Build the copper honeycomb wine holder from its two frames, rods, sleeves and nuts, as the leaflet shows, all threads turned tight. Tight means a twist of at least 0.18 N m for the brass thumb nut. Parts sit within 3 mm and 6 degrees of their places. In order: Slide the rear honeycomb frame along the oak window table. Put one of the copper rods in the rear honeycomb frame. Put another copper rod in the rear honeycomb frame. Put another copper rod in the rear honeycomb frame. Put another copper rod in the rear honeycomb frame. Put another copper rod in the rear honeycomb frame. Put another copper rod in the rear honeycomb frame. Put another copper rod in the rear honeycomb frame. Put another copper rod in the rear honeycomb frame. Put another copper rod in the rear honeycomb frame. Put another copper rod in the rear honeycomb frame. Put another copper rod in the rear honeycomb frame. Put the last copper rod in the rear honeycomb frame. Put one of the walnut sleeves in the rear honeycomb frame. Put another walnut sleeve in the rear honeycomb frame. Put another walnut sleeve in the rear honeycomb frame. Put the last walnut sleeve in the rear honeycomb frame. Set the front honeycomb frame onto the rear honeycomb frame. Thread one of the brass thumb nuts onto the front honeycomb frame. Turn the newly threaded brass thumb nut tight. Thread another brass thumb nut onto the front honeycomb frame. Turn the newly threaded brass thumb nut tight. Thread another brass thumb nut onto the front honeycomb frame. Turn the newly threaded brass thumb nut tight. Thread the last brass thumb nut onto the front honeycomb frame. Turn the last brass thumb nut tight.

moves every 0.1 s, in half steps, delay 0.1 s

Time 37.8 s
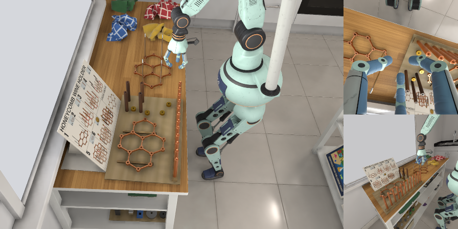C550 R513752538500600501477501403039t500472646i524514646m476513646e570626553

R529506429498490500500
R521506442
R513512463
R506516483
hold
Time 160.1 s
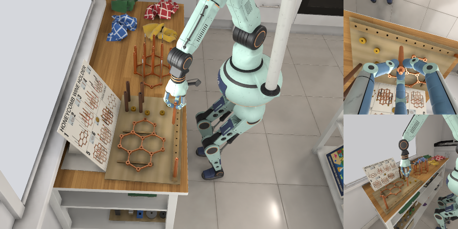C550 R510758486500600500470500405010t500487646i512506646m489506646e555635532

R493502610502508500500
R493502610502508500500
R494502612502508500500
R494502612502508500500
R495502610502508500500
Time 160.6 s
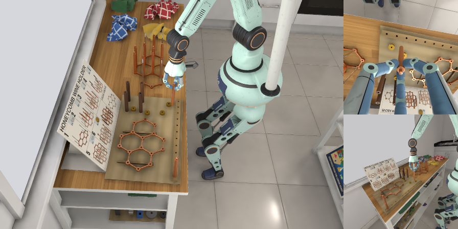C550 R509759516500600499463499407010t500487646i512506646m489506646e559630545

R493502610502508500500
R493502610504508500500
R493502610504508500500
R493502610502508500500i491496495m510495494
R494504612502508500500
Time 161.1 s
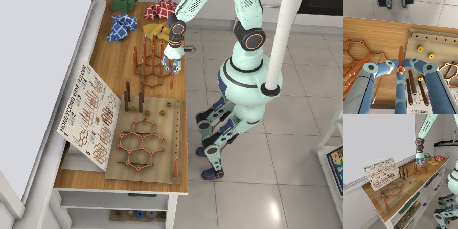C550 R508760546500600499456499410010t500487646i512506646m489506646e561628554

R493504610502508500500
R493504606502506500500
R492506598502504500500
R494512580
R495518560
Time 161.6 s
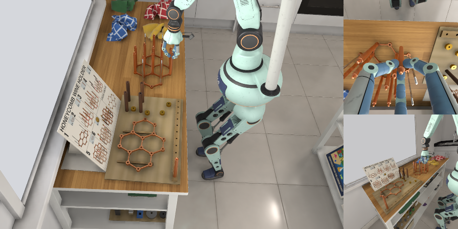C550 R507761574500600499451499413010t500487646i512507646m489507646e558630562

R496522534
R499522512
R500516500
R500506500502500500500
R500500500
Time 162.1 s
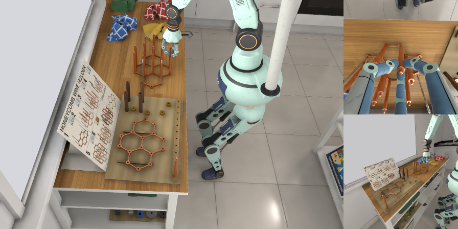C550 R506766581500600500451500413010t500487646i512507646m489507646e553632564

hold
hold
R498502500500500498500
R496504500502500496500
R496506501
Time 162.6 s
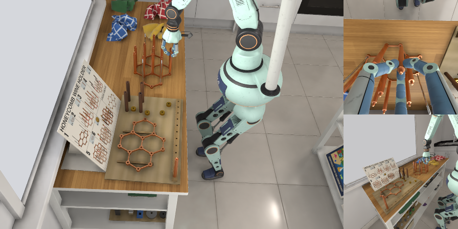C550 R506766581501600501451501413010t500487646i512507646m489507646e553632564

R498508502502500498500
R498506502
R498504500t500508495i490496495m509495495
R500502500
hold
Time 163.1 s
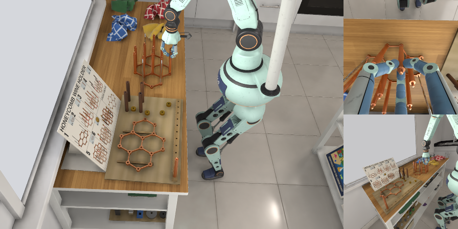C550 R505768581502600502451502413010t500488645i512507646m489507646e551633564

hold
R502500500498500500500
R502500502496500501500
R502502502494500503500
R502502502496500503500
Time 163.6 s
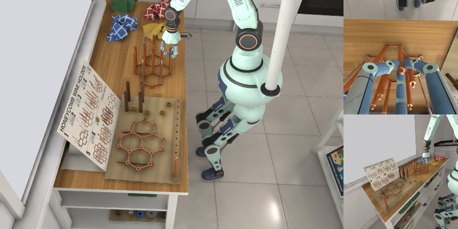C550 R506768581501600499451499413010t500488645i512507646m489507646e551633565

R502500500498500502500
hold
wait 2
R498500500
R498500498
hold
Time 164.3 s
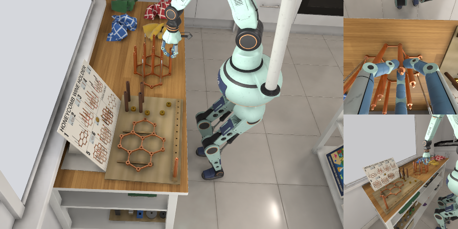C550 R506768581500600498451498413010t500488645i512507646m489507646e551633565

hold
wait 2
R498502500t500507497i490494495m511495495
R498504500
R500504500
R500504500
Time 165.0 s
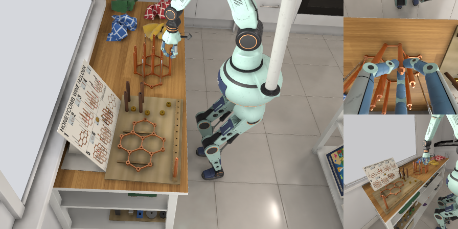C550 R506769581500600498451498413010t500488645i512507646m489507646e551634565

R500508500
R500510500
R500510500
R500506500
hold
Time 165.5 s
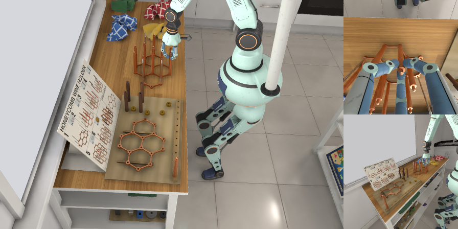C550 R505771581500600498451498413010t500488645i512507646m489507646e549634565

hold
Rt500504498i495498497m505497497
Rt500499500i499500500m501500500
Rt500498500i502501500m498501500
R500496500t500496500i503502500m496502500
R500478500t500489500i509505500m490506500
R500458496t500487500i511507500m488507500
R502444482t500490501i509505501m491505501
R503438462
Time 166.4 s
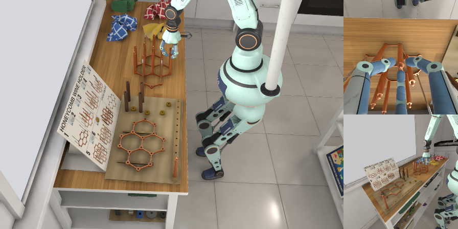C550 R506765580500600498451498413034t500475646i521512646m479513646e556631563

R504446432m498500500
R505460408
R505476396
R505486392
R505496390
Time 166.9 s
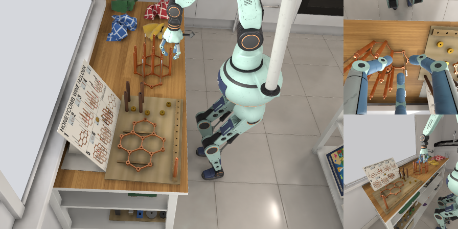C550 R507753558500600499451499413040t500472647i524514647m476514647e566627556

R503502390
R503504390
R505506390
R506506388498500500500
R506504388
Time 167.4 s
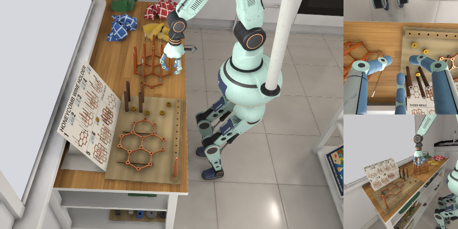C550 R508754528500600499451499413040t500472647i524514647m476514646e564628549

R505506390
R506506388
R506506388498500500500
R506506388
R506506388
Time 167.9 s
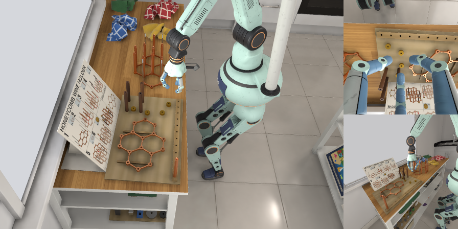C550 R509755499500600500451500413040t500472647i524514647m476514646e558632537

R503506390
R506506388
R505504390500500500500
R505504392
R505506392
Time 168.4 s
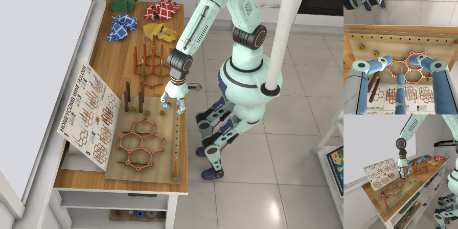C550 R510756468500600500451500413040t500472647i524514647m476514646e553641520

R505506390
R505504392
R505504392
R507506392
R507506396
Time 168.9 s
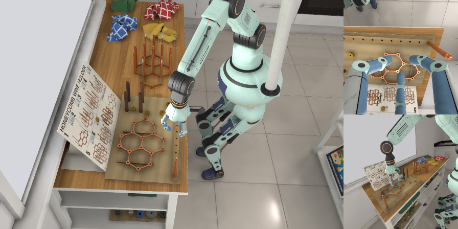C550 R511757439500600500451500413040t500472647i524514647m476514646e551655502

R506506402
R504506418
R504508436
R501510460
R500514480500500500500
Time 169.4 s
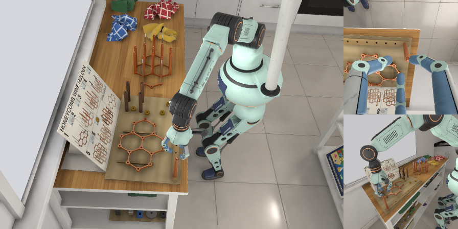C550 R512759416500600500451500413040t500472647i524514647m476514646e551670489

R501510494
R500504498
R500500500498500500500
hold
hold
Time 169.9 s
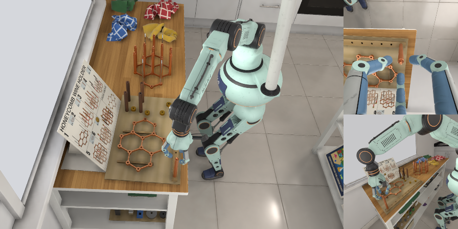C550 R512760415500600500451500413040t500472647i524514647m476514646e551671488

R498526500t500506500i494497500m505497500
R496550498t500512500i489494500m510494500
R496546498t500512500i489494500m510494500
R498522500t500506500i495497500m506497500
R502508502t500504498i494497497m506497497
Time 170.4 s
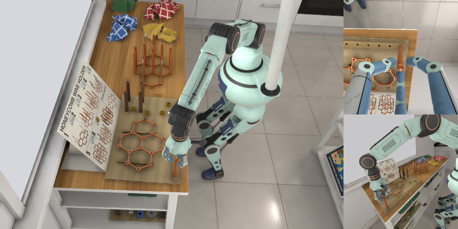C550 R512768414500600500451500413019t500484647i515509647m484509647e550675487

Rt500503500i496498500m504498500
Rt500503499i496498498m504498498
Rt500505498i493496497m507496497
Rt500508496i489494494m510494494
Ri490494494
hold
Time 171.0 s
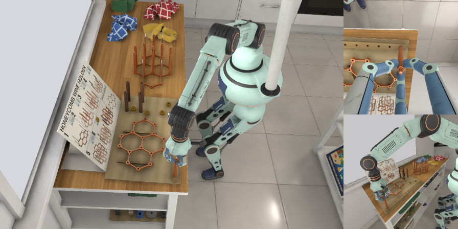C550 R512769415500600500451500413010t500487646i511506645m488506645e550675487

hold
Ri491495495
R500496500
R500484500
R500468504
R495464524
R488468551
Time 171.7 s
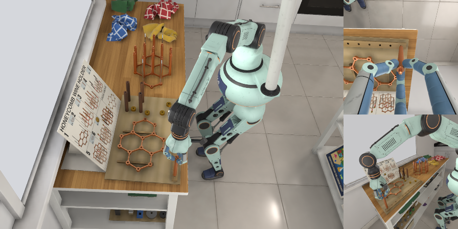C550 R512763417500600500451500413010t500487646i511506645m488506645e550671489

R480480578
R476488598
R477494606
R477496606
R475498604
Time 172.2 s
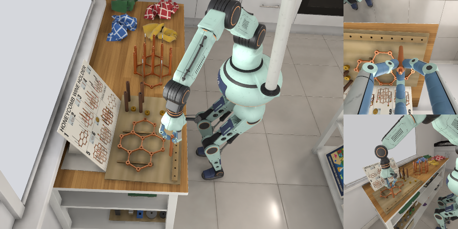C550 R506760442500600499451499413010t500487646i511506645m488506645e548654505

R475498604
R477500606
R477500606
R475500604
R475500604
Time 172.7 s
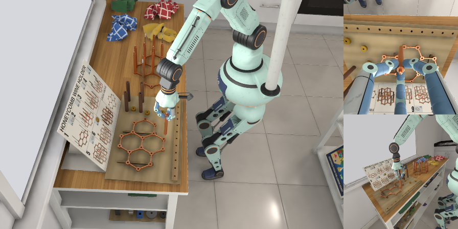C550 R500760471500600499451499413010t500487646i511506645m488506645e547644521

R475500606
R477498604
R475498604
R475500604
R477500604
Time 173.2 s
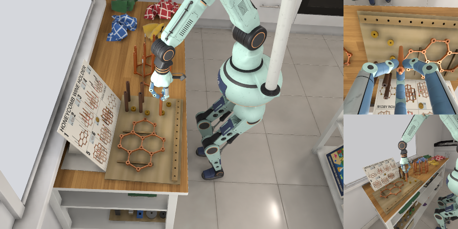C550 R493760500500600499451499413010t500487646i511506645m488506645e547639535

R477500604
R475500604
R475500604
R475500606
R477500604
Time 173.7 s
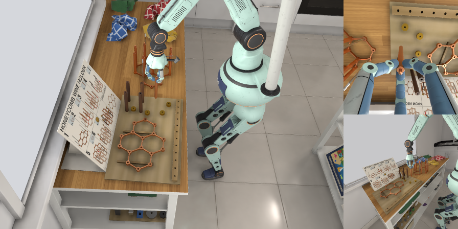C550 R487760529500600499451499413010t500487646i511506645m488506645e547636546

R478502598
R479504592
R481510576
R487516557
R494522530
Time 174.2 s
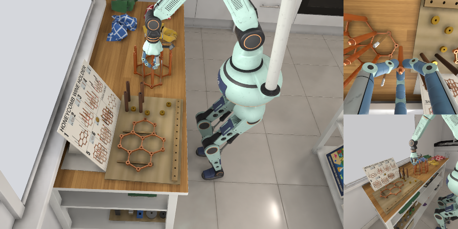C550 R482763551501600499451500413010t500487646i511506645m488506645e543638554

R497522510
R500514500
R500506498502500500500
hold
hold
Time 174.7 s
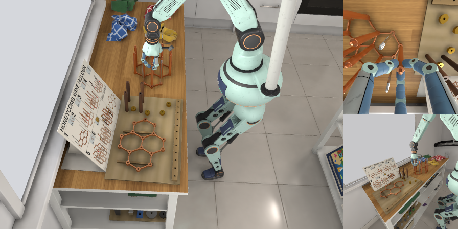C550 R482766552500600500451500413010t500487646i511506645m488506645e541639554

R498502500
R498504500502500500500
R498506500
R498506500
R498506502
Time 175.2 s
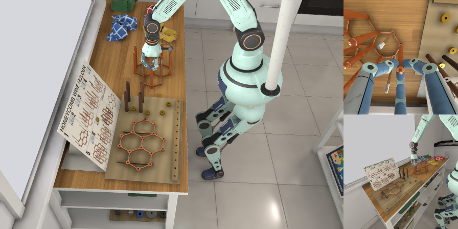C550 R482767552500600501451501413010t500487646i511506645m488506645e540640554

R500506502
hold
hold
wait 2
R502500500
hold
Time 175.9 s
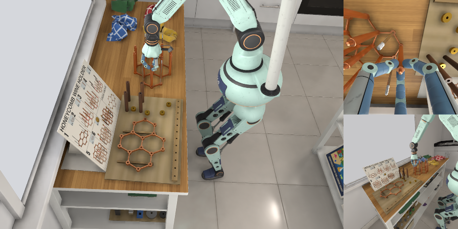C550 R482768553500600501451501413010t500487646i511506645m488506645e540640554

R502498500
hold
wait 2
R500502500
R500504500
R500506500
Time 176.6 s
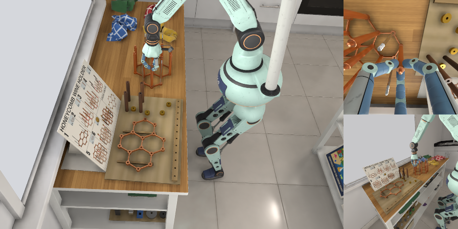C550 R482768553500600501451501413010t500487646i511506645m488506645e540640554

R500506500
R500506500
R500508500
R500510500
R500510500
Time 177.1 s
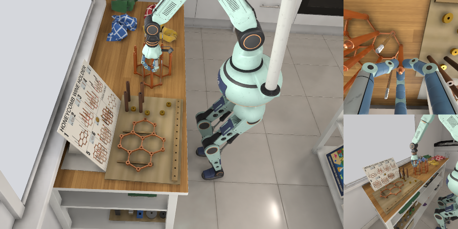C550 R482770553500600501451501413010t500487646i511506645m488506645e538641554

hold
hold
R500502500500500498500t500506497i494496497m507496496
Rt500502499i498499499m502499499
R500500500t500499500i501501500m499501500
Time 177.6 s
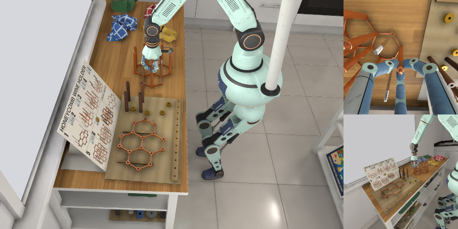C550 R482771553501600501451502413011t500487646i511506646m488507645e538642554

R500496500t500497500i503502500m497501500
R500482500t500495500i504502500m496502500
R498464498t500485500i513507500m487508500
R496448485t500487501i512507501m489507501
R490444469
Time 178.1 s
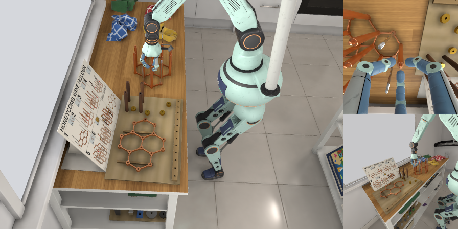C550 R481764551501600501451502413035t500474646i521512646m478513646e542639553

R479462443
R470486420
R466506413498500502500
R470516418
R474518430
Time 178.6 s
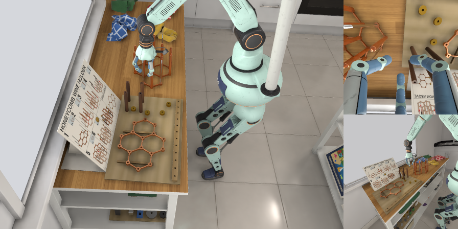C550 R474760532500600501451501413042t500471647i525515646m475514646e539642546

R481516445
R488518466
R496518485
R499510496
hold
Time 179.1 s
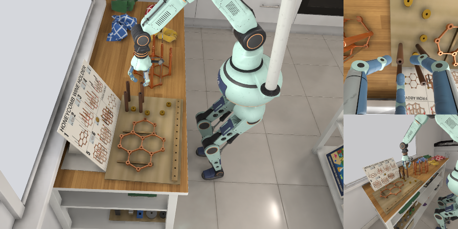C550 R471764524500600501451501413042t500471647i525515646m475514646e535646542

hold
R500524502t500512500i490494500m510495500
R500546502
R500540502t500513500i489494500m510494500
R500520500t500506500i495497500m504497500
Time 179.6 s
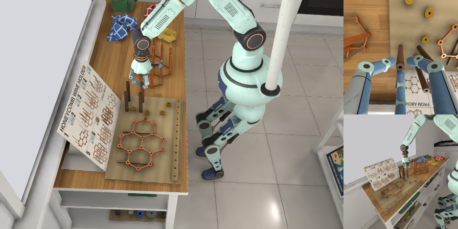C550 R471771524500600500451501413021t500482647i517510647m483510647e532649541

R502508500t500504500i496497500m504497500
Rt500503499i497498499m503498499
Rt500506497i492496496m508496496
Rt500509495i489494493m510494494
Rt500507496i491495495m509495495
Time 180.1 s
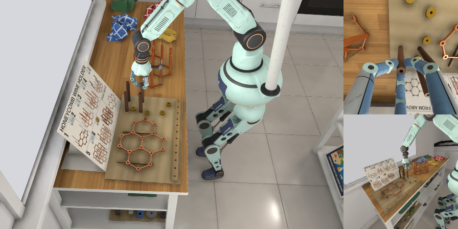C550 R471772524500600500451500413013t500487646i513507646m487508646e531649541

Rt500508497i490494495
Rt500508497i490494495m510494495
Rt500508496
Ri489494494
R500498500
R500484500
R500468500
R500452500
